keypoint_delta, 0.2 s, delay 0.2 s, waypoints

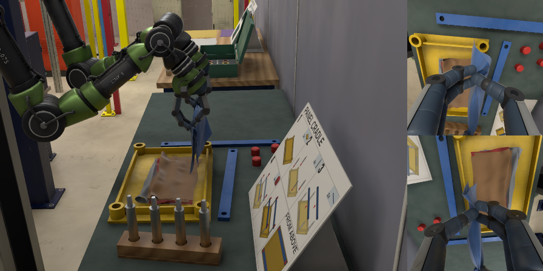R -52 472 1157, -1 100 0, -100 -1 5, 0, tips 0 -4 141, 12 8 144, -12 6 144. L -43 472 1337, 0 100 1, 100 0 -5, 0, tips 0 2 140, 12 -6 145, -12 -6 145. Base. Camera 668, -2 40 92, 100 4 0

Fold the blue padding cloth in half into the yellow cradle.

R501500500504500500495500500t500515492i500487494m500488494 L501500500499500500499500500t500487493i500512494m500513493 B498432500
